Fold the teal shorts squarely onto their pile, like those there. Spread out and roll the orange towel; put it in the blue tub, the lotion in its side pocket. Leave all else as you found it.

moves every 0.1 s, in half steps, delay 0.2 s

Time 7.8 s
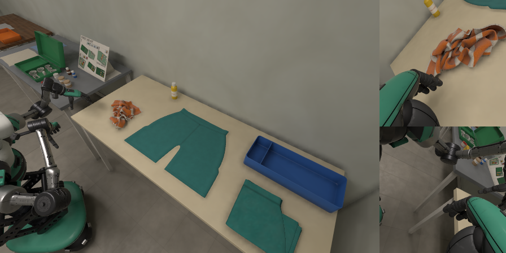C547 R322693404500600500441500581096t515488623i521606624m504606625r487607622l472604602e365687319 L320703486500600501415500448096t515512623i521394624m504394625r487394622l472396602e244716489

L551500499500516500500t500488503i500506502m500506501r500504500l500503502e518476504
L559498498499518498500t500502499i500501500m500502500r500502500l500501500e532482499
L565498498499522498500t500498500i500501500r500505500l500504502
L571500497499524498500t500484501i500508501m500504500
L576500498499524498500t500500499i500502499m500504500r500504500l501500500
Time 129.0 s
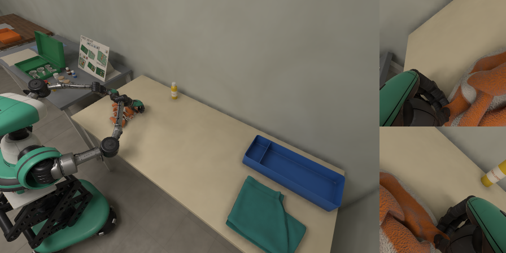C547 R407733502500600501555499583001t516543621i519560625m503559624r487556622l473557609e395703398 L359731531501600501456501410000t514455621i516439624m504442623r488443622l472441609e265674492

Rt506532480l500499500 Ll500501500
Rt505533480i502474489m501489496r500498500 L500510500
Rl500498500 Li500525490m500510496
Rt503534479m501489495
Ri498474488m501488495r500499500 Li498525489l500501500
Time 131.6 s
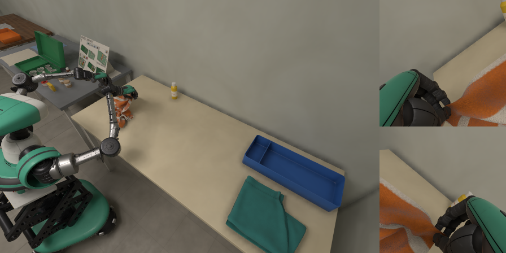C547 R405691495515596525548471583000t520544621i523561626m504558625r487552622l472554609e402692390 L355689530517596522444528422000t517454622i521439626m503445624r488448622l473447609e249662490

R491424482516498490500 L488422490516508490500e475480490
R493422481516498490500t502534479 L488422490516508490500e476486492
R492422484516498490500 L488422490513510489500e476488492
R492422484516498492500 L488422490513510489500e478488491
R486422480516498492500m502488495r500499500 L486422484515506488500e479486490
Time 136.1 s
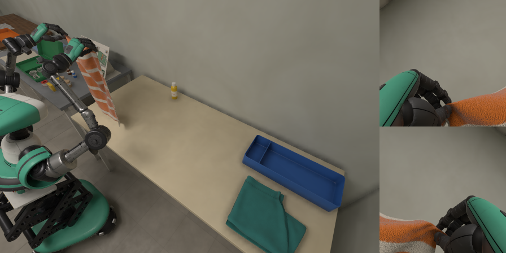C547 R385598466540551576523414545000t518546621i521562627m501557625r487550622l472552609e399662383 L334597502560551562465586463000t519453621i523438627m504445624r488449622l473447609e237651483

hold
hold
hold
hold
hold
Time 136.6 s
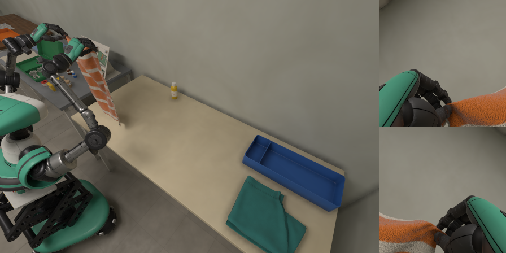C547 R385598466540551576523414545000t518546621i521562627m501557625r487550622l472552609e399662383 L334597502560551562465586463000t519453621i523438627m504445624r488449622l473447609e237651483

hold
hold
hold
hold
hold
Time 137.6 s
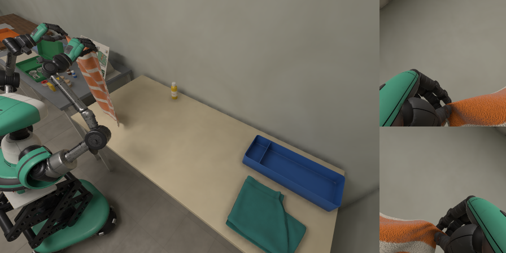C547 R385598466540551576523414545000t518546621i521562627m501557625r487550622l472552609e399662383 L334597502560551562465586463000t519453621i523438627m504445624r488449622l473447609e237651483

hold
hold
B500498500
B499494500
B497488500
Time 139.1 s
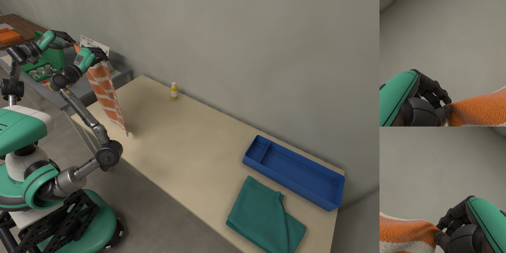C547 R409598439541551576523414545000t518546621i521562627m501557625r487550622l472552609e423662356 L358597476560551562465586464000t519453621i523438627m504445624r488449622l473447609e261652457

B488437500
B487435500
B487434500
B487433500
B487434500
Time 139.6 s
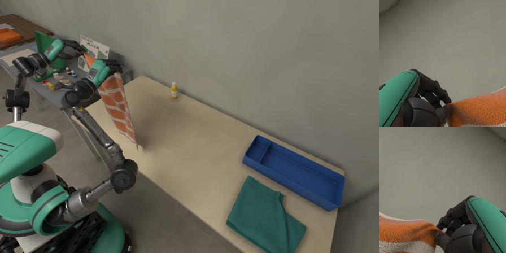C547 R431598414541551576523414545000t518546621i521562627m501557625r487550622l472552609e445662331 L380597451560551562465586464000t519453621i523438627m504445624r488449622l473447609e283652432

B487435500
B488436499
B488438499
B489441500
B489445500
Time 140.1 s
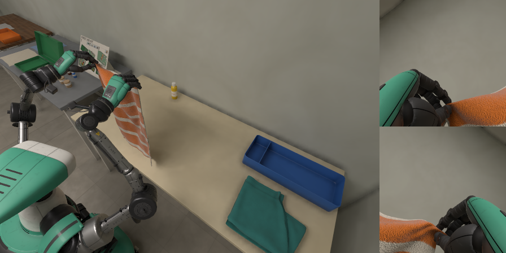C547 R454598388541551576524414545000t518546621i521562627m501557625r487550622l472552609e468662305 L403597425560551562465586464000t519453621i523438627m504445624r488449622l473447609e306651407

B490449500
B490453500
B492457500
B493462499
B494468499
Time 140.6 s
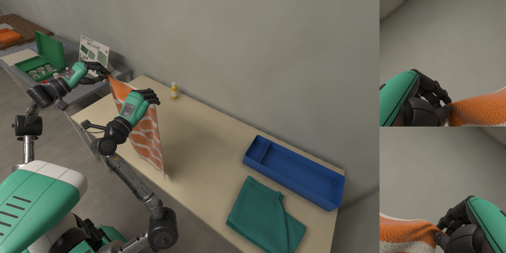C547 R472598369541551576524414545000t518546621i521562627m501557625r487550622l472552609e485662286 L421597405560551562465586464000t519453621i523438627m504445624r488449622l473447609e324651387

B495474500
B496481500
B497487500
B499493500
hold
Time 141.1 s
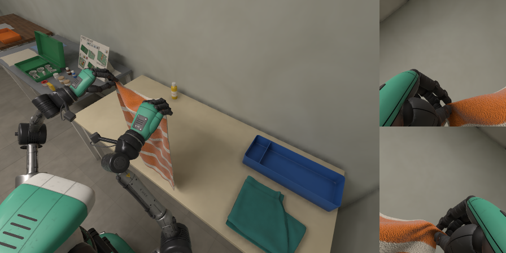C547 R480598359541551576524414545000t518546621i521562627m501557625r487550622l472552609e494662276 L430597396560551562465586464000t519453621i523438627m504445624r488449622l473447609e332651378

hold
hold
hold
hold
hold
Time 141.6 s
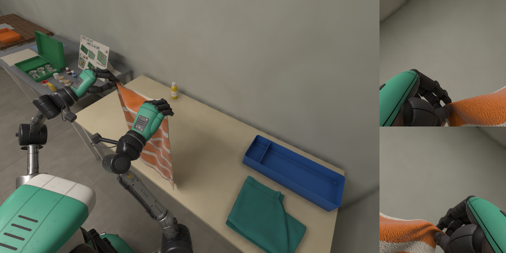C547 R481598359541551576524414545000t518546621i521562627m501557625r487550622l472552609e494662276 L430597396560551562465586464000t519453621i523438627m504445624r488449622l473447609e333651377

hold
hold
hold
hold
R492500490 L492500490
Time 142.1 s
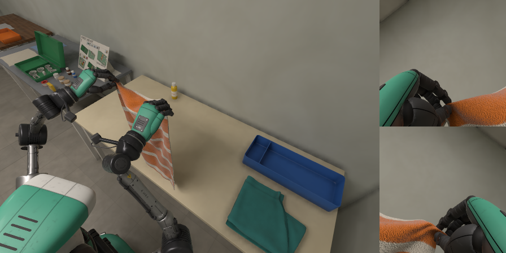C547 R481598359541551576524414545000t518546621i521562627m501557625r487550622l472552609e494662276 L430597396560551562465586464000t519453621i523438627m504445624r488449622l473447609e333651377

R486502480498500501500 L484502480498500501500
R482502473 L480502475
R482500473498500501500 L482502473499500503500
R482502475 L482502475
R483502476499500503500 L483502476499500503500
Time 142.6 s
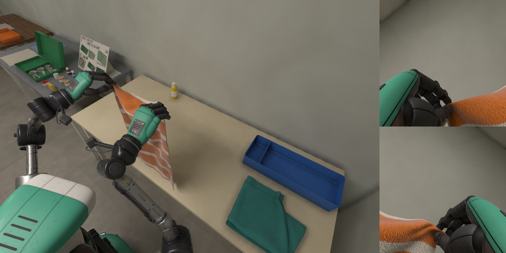C547 R477598354541551576524414546000t518546621i521562627m501557625r487550622l472552609e495661275 L427598392560552562464586463000t519453622i523438627m504445624r488449622l473447609e331652377

R483502476499500503500 L481502477e499504503
R482502475498500501500 L480502475498500501500e501506504
R482502475498500501500 L481502477
R484502474496500501500 L483502476499500503500
R482502475 L482502475499500503500
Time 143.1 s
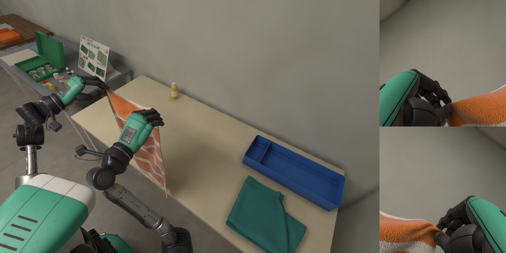C547 R473599348540553575525415547000t518546621i521562627m501557625r487550622l472552609e495660273 L422599386559553561463585462000t519453622i523438627m504445624r488449622l473447609e330652377

R483504476498500501500 L481506477497500503500
R490522484497500503500 L488522485495500504500
R495540493493500505500 L496540495495500504500
R502552499491500505500e514520486 L500552500494500506500
R501552502492500503500 L498552501494500506500
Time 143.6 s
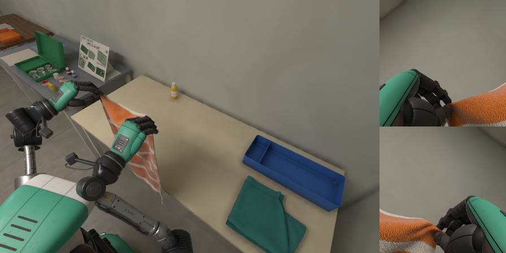C547 R470604343539556573527417549000t518546621i521562627m501557625r487550622l472552609e496661272 L419603381558556560461583460000t519453622i523438627m504445624r488449622l473447609e327653377

R500550500492500503500 L497550499494500506500
R499550498491500505500 L499550498494500506500
R501550497491500505500 L500550500494500506500
R500552500492500503500 L500552500494500506500
R500552500492500503500 L497552499494500506500e481516501
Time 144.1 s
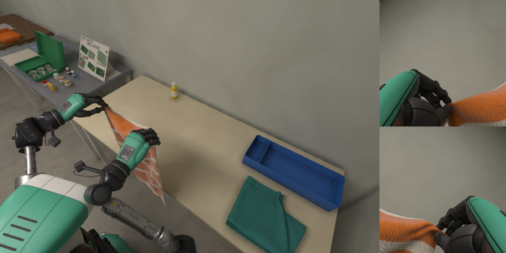C547 R470618343537562569529422555000t518546622i521562627m501557625r487550622l472552609e499667269 L418617381554562557457579456000t519453622i523438627m504445624r488449622l473447609e324658379

R499550498491500505500 L497552499494500506500
R499550498491500505500 L497550499493500505500
R500550500493500505500e509520484 L500550500491500505500
R500552500492500503500 L500550500492500507500
R499548498492500503500 L499548498494500506500
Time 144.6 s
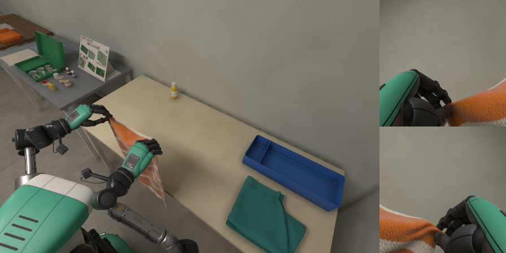C547 R470632343534568565532426560000t518546622i521562627m501556625r487550622l472552609e502674266 L418631381551567553453574451000t519453622i523438627m504445624r488449622l473447609e320663380

R499530498 L497530499
hold
hold
L499498498
hold
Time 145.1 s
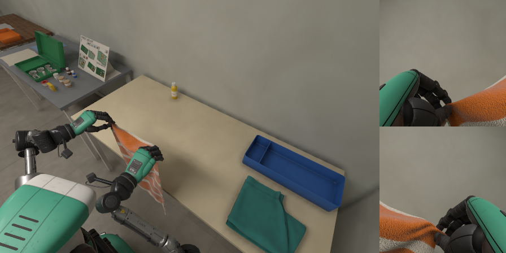C547 R470638343534570563533429562000t518546622i521562627m501556625r487550622l472552609e503677265 L418638381549570551452571449000t519453622i523438627m504445624r488449622l473447609e318666380

R500500500
R505514509497500503500 L507514508497500503500
R516536522493500505500 L516536522494500506500
R524552532491502505500 L524554532492500507500
R528558535491502505500 L526558535492498507500e500516506
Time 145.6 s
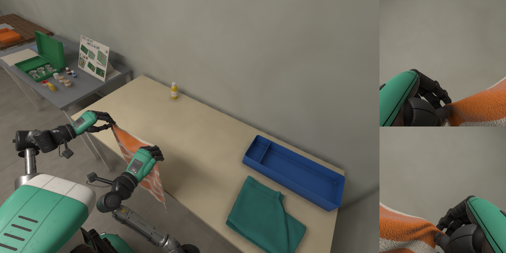C547 R471642345532572561534431564000t518546622i521562627m501556625r487550622l472552609e503679265 L419641383548572550450569448000t519453622i523438627m504445624r488449622l473447609e319667381

R525556533491502505500 L523556534494498506500e499514504
R524554532491500505500t503535477 L522556530494498506500
R524556532491500505500 L524558532492500507500
R525558533491502505500 L525558533492500507500
R525558533491502505500 L525556533492498507500
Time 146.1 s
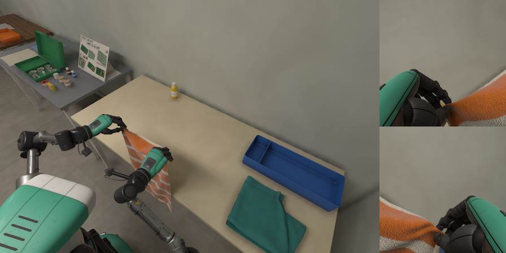C547 R478657353529579555538438569000t518545622i521562627m502556625r487550622l472552609e504687264 L426656391543578545446562443000t519453622i523438627m504445624r488449622l473447609e319671382

R523556534491502505500 L522556532492498507500
R525554533491502505500 L524556532492498507500
R525556533491502505500e499518498 L525558533494500506500e511512507
R525558533491502505500 L525558533494500506500
R524556532491500505500 L522556532492498507500
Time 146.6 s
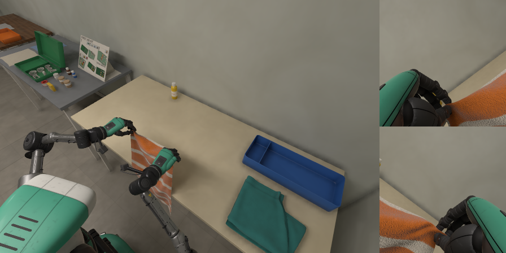C547 R484672362526584547542446573000t518545622i521562627m502556625r487550622l472552609e504693264 L432672400537584540443554438000t519453622i523438627m504445624r488449622l473447609e323676385

R525552533491500505500 L522552532492498507500
R526546535489502506500 L526546535493498509500
R526540535489502506500 L526540535493498509500
R525538533489502506500 L526538535490500508500
R525538533489502506500 L526540535490500508500
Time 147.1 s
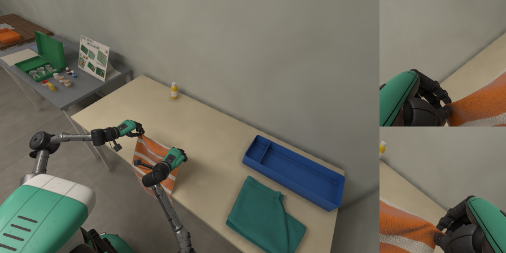C547 R491686371522589539545455577000t518545622i521561627m502556625r487550622l472552609e503697267 L438685409530589534440545434000t519453622i523438627m504445624r488449622l473447609e328679387

R526538535491502505500 L526540535492498507500e527500505
R526540537491500505500 L526538535492498507500
R528540535489500506500 L525538533492498507500
R526536535490502508500r500499500e492498524 L525540533490498508500
R526538535489502506500 L526540535490498508500
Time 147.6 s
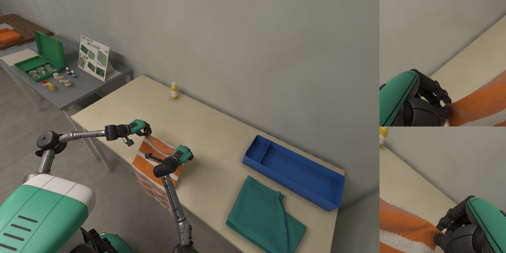C547 R497697380518594530548465581000t518545622i521561627m502556625r487550622l472552609e501699273 L445695418523594526438535430000t519454622i523438627m504445624r488449622l473447609e335680388

R526538535491502505500 L526538535492498507500
R526540535491502505500 L526538535492498507500
R526540535489502506500 L526540535492498507500
R526538535489502506500 L526538535492500507500
R520528527493502505500t504536477 L518530527494500506500
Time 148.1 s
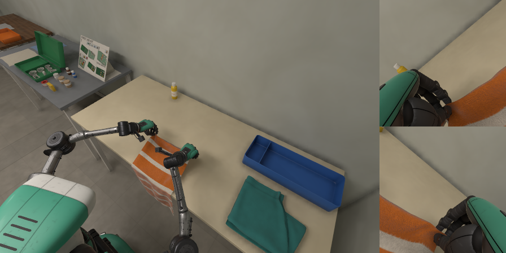C547 R504707389512597520551476583000t518545622i520561627m502556625r487549622l472552609e498700281 L451706427516597518437524426000t519454622i523438627m504445624r488449622l473447609e345683389

hold
L501500502
hold
hold
B501500500
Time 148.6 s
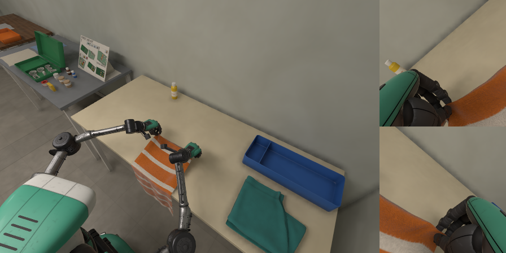C547 R507711392510598517552480583000t518544622i521561627m502556625r487549622l472552609e496700284 L454710430513598516436520425000t519454622i523438627m504445624r488449622l473447609e349684389

B503500500
B507500500
B511500500
B515500500
R501502502 B517500500
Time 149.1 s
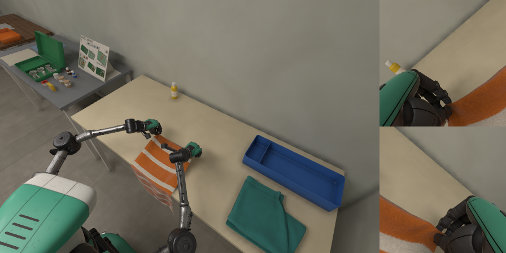C547 R508711394511598517552480583000t518544622i521561627m502556625r487549622l472552609e498700286 L455710432513598516437520425000t519454622i523438627m504445624r488449622l473447609e351684391

B520501500
B524501500
B527501500
B529500500
B531500499
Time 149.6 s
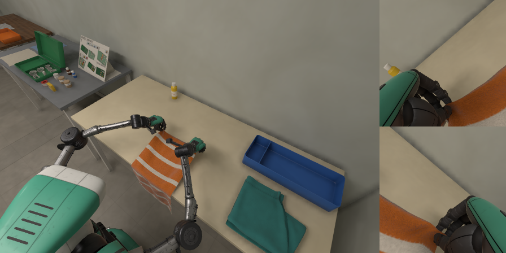C547 R514711403511598517552480583000t518544622i521561627m502556625r487549622l472552609e504700295 L461710442513598516437520425000t519454622i523438627m504445624r488449622l473447609e357684400

B533500500
B534501500
B535501500
B536501499
B536501500
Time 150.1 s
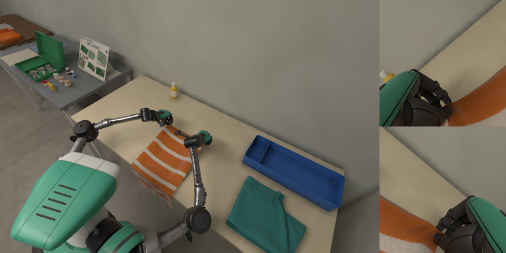C547 R525711417511598517552480583000t518544622i521561627m502556625r487549622l472552609e514700309 L472710455513598516436520425000t519454622i523438627m504445624r488449622l473447609e367684414

B536501500
B536500500
B535500500
B533501500
B532501500
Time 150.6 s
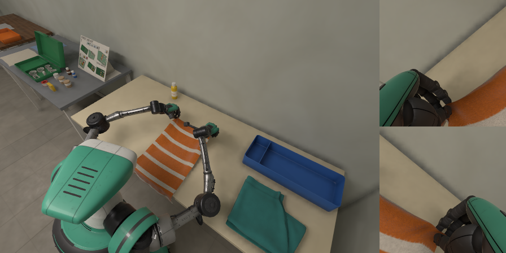C547 R536711432511598517552480583000t518544622i521561627m502556625r487549622l472552609e525700324 L483710470513598516436520425000t519454622i523438627m504445624r488449622l473447609e379684429

B531501500
B528500500
B525500499
B523500500
B520501500
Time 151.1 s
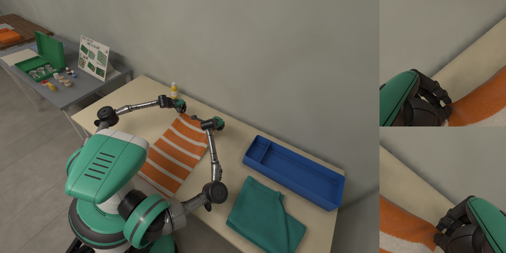C547 R545711444510598517552480583000t518544622i521561627m502556625r487549622l472552609e534700336 L492711482513598515436520426000t519454622i523438627m504445624r488449622l473447609e388684441

B516501500
B513500500
B510500500
B506500500
hold
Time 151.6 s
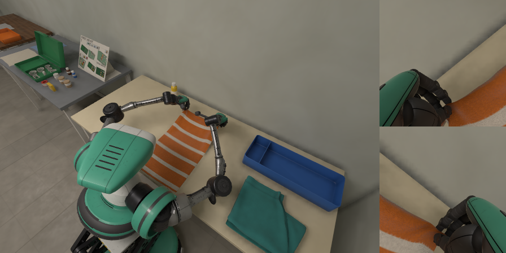C547 R550711450511598517552480583000t518544622i521561627m502556625r487549622l472552609e539700342 L497710489513598516436520426000t519454622i523438627m504445624r488449622l473447609e392684448

hold
hold
hold
hold
hold
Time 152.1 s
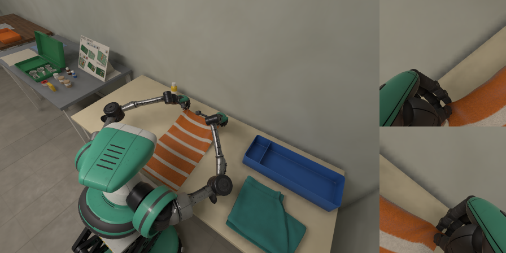C547 R550711451511598517552480583000t518544622i521561627m502556625r487549622l472552609e539700343 L497710489513598516436520426000t519454622i523438627m504445624r488449622l473447609e393684448

hold
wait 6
R501508504496500501500 L503508501497500503500
R505520507495500504500 L505520507495500504500
R508532510491500505500 L508532510492500507500
R510538511489500506500 L509538512490498508500
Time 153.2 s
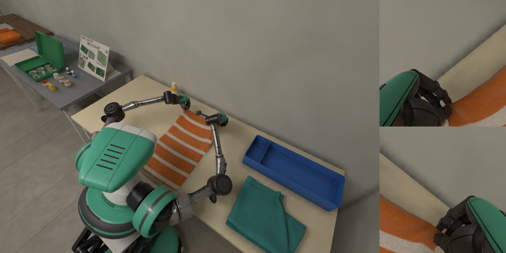C547 R550713451509598515553482583000t518544622i521561627m502556625r487549622l472552609e539700344 L497712490511598514436518425000t519454622i523438627m504445624r488449622l473447609e394684448

R509540514489502506500 L509542512490498508500
R509542514490502508500 L509544512490500508500
R509542514488500509500 L509542514490500508500
R511540513489500506500 L510538511490498508500
R509532512491500505500m503488494 L508534510492498507500
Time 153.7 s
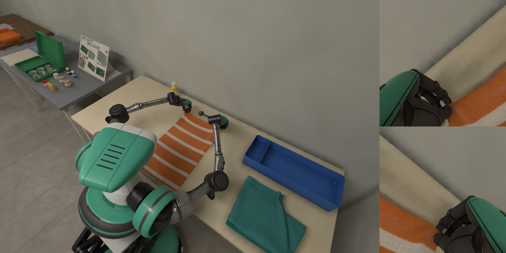C547 R553724454503600505554494584000t518544622i521561627m502555625r487549622l472552609e535701349 L500723493504600505436506424000t519454622i523438627m504445624r488449622l473447609e401688447

R507526508493500505500 L505528507494500506500
R501512504 L501514504
R498504501
L500500500
hold
